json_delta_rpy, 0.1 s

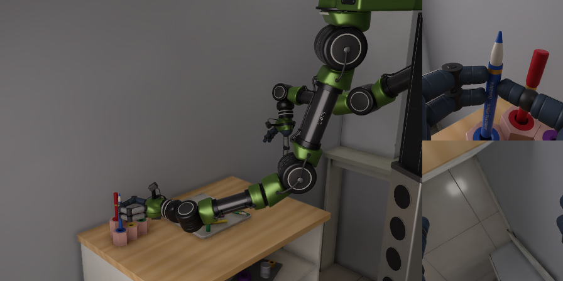R 639 131 150, 28 15 -95, 95 10 30, 126, tips 0 -75 146, 12 73 147, -12 73 147. L 324 813 124, 26 97 -2, 97 -26 2, 7, tips 0 12 129, 12 -12 131, -12 -12 130. Base. Camera -1053 940 781, 91 -28 -31, -30 -96 1

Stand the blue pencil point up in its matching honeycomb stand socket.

{"left": {"position": {"x": 0.2, "y": -0.1, "z": -3.4}, "grip": 0.00}}
